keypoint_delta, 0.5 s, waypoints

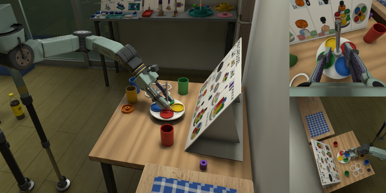R 44 593 844, 61 67 -42, -56 -1 -83, 38. Camera 662, -4 56 83, 100 7 0

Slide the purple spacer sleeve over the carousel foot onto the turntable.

R500400501501500498499500498
